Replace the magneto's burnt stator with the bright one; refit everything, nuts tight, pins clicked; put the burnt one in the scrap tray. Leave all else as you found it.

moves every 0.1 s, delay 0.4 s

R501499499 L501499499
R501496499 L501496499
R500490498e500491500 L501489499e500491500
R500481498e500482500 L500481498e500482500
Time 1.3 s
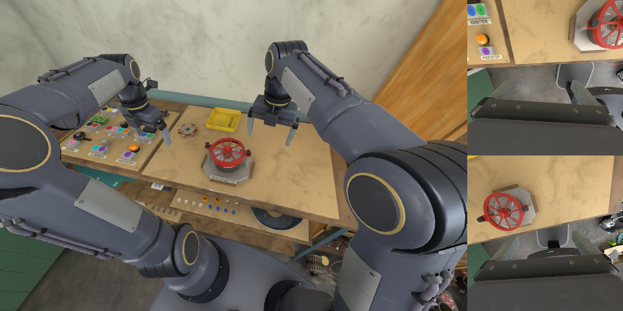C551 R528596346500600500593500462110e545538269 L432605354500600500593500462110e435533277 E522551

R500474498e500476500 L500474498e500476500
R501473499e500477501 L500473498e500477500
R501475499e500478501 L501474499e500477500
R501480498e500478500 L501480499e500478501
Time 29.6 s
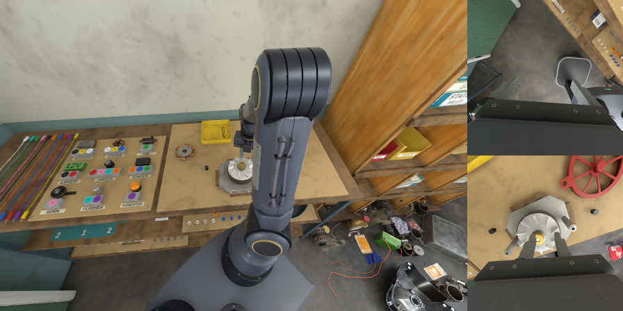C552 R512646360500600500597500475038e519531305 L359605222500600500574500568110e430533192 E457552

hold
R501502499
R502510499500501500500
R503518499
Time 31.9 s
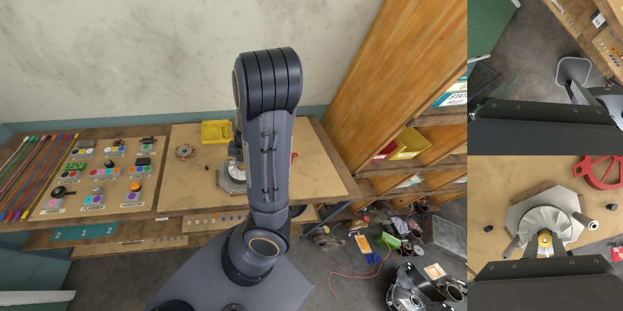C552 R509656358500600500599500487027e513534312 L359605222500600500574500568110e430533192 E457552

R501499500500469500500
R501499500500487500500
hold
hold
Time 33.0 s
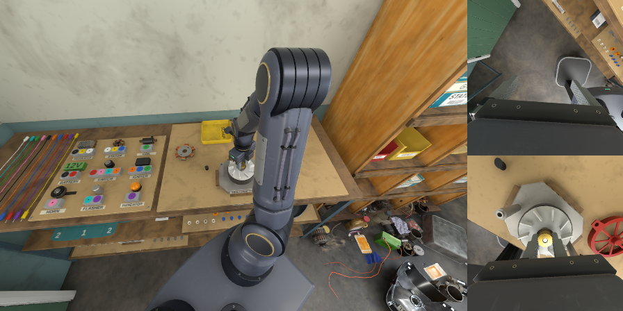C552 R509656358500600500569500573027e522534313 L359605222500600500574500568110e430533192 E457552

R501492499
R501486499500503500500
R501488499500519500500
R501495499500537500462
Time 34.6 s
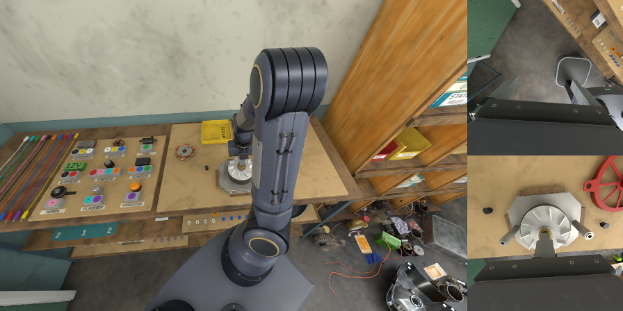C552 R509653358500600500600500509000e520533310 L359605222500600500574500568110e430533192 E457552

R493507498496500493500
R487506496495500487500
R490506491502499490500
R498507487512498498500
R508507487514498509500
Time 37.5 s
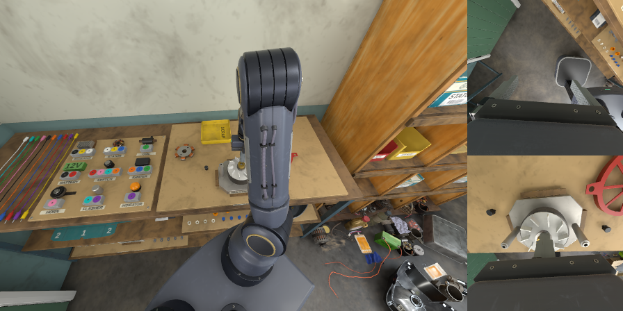C552 R509652362496599488599505509000e511536316 L359605222500600500574500568110e430533192 E457552

R521506493511500513500
R521506504502499517500
R518506514495499516500e542505522
R509506521489500511500e507510531
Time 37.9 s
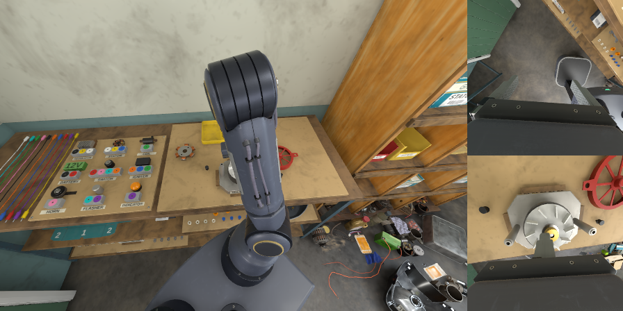C552 R507652357512599503599488510000e504533305 L359605222500600500574500568110e431533192 E457552

R497505523484500504500
R486505517484499495500
R480505506488499488500
R481506494496499484500
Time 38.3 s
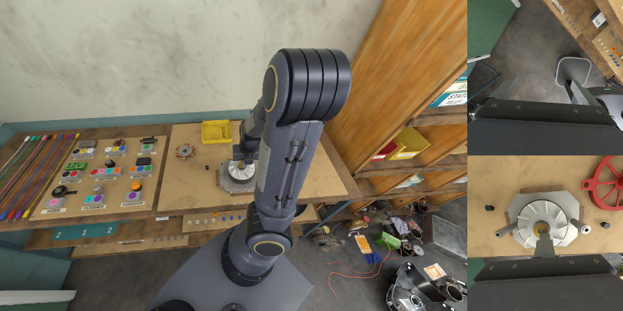C552 R512652357492599508599507510000e525531307 L359605222500600500574500568110e430533193 E457552

R486506484504499483500
R495506478512499488500
R506506477517499495500
R516505483516499505500
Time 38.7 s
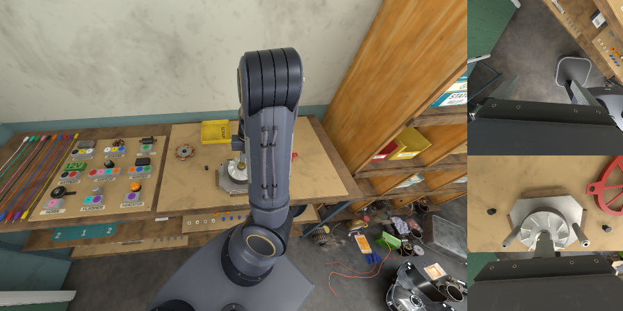C552 R509652362495599488599506509000e512536316 L359605222500600500574500568110e430533192 E457552

R523506492512500512500
R517506504501500511500
R505506513490500505500
R497506515488500500500
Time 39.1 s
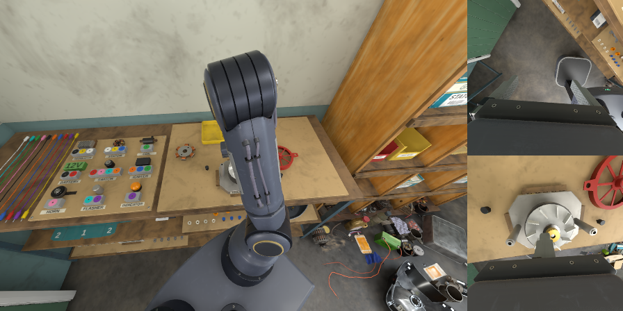C552 R507652356512599506599488510000e508532303 L359605222500600500574500568110e431533192 E457552

hold
hold
R497506508502500501500
hold
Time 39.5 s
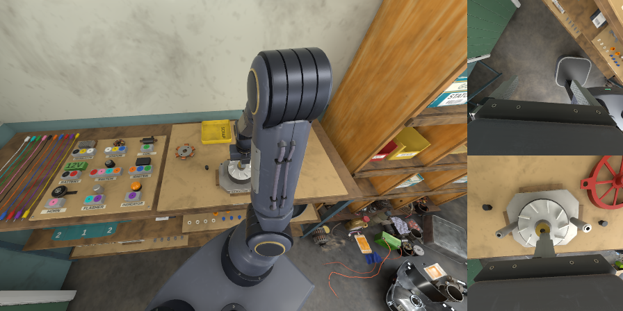C552 R510652356500600505599500510000e517532307 L359605222500600500574500568110e430533193 E457552

hold
R489506507499500493500
R483506505497500488500
R487507497504500490500
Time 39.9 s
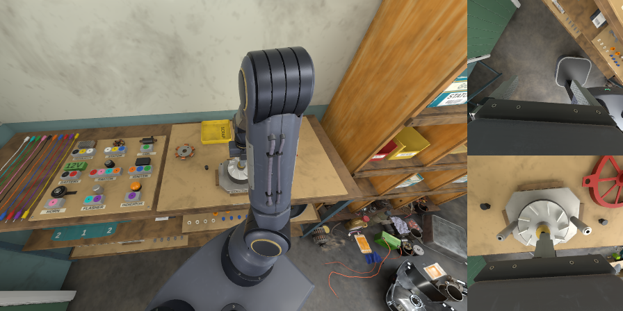C552 R510652357501600498600500510000e515533310 L359605222500600500574500568110e430533193 E457552

R496507491514498499500
R505507490515498510500
R513507493510498516500
R516507500500499518500e558499512
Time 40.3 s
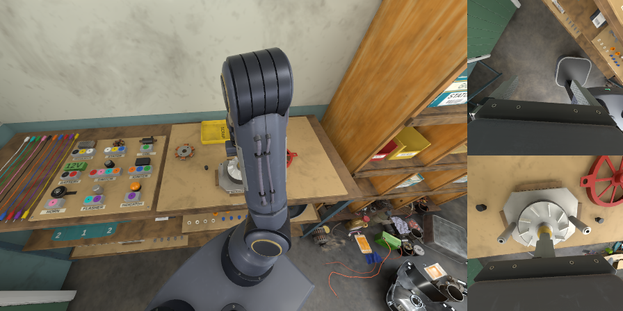C552 R508651357510599495599490509000e505534310 L359605222500600500574500568110e429533193 E457552

R516507509492499516500e535506524
R510506517486500510500e501511533
R498506519483500503500e472514538
R486506511484499493500
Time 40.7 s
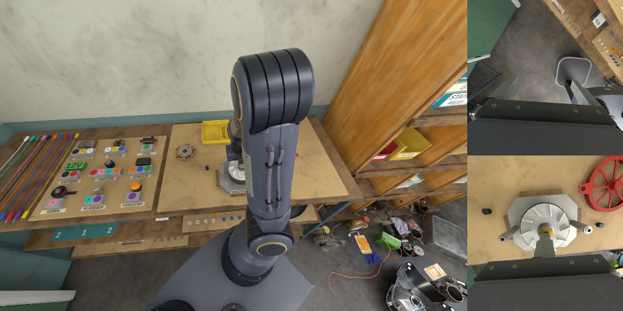C552 R510651356503599513599496509000e517531302 L359605222500600500574500568110e431533192 E457552

R479506502489499487500
R479505491497499484500
R485505484505499484500
R500506486509499496500
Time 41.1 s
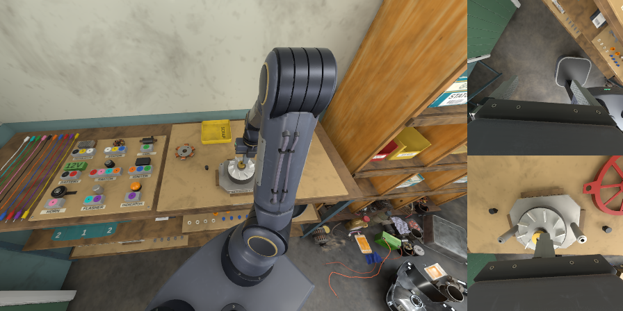C552 R512652361488599497599512509000e520534313 L359605222500600500574500568110e430533192 E457552

R512506492510500508500
R516506496506501510500
hold
R509506498499500500500
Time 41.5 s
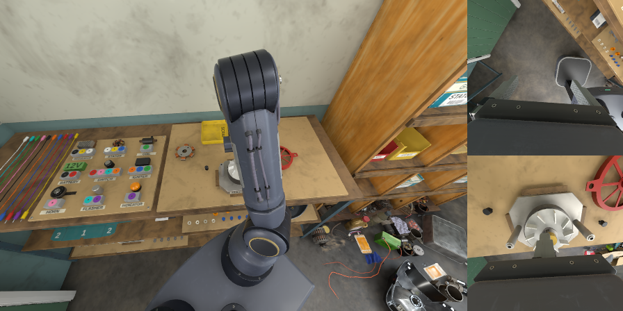C552 R506652360509599491599492510000e504536312 L359605222500600500574500568110e430533192 E457552

hold
hold
R500506497496500491500
R494507496494500485500
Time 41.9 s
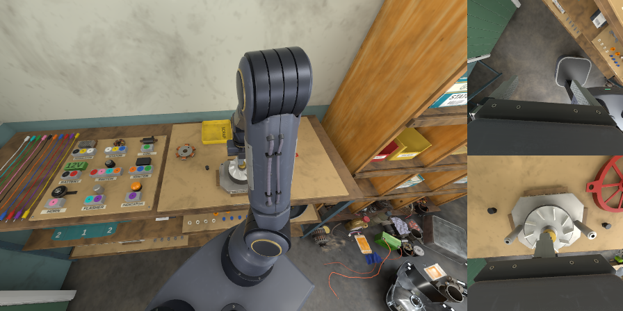C552 R508652359499600501600501509000e515533309 L359605222500600500573500568110e431533192 E457552

R496507490502500488500
R502507485512499498500
R511507485514499508500
R519507491509499514500
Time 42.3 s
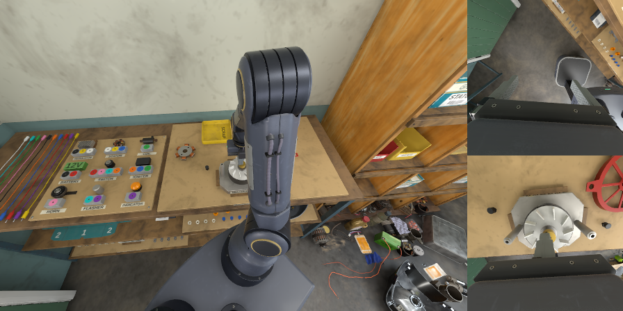C552 R508651359502600499600498509000e512533309 L359605222500600500574500568110e431533192 E457552

R519507502500499517500e556500512
R516507510493499515500e535506522
R504507511491500504500e495507521
R490507506492500492500e459506516
